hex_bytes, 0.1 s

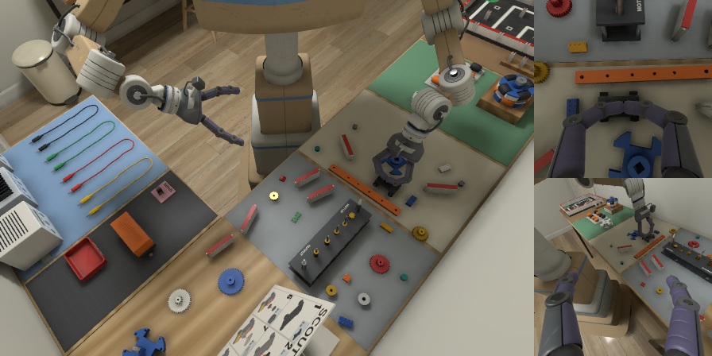R -124 626 563, 82 55 16, 8 15 -98, 126, tips 0 -74 146, 0 74 147. L 264 839 485, -33 88 -35, -72 1 69, 0, tips 0 8 130, 0 -6 130. Base. Camera 865, -7 85 52, 100 8 0

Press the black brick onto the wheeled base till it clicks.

8008008008008008000008008008008008008007EE803821800800800FFF8008207ED80081D7E4800800800
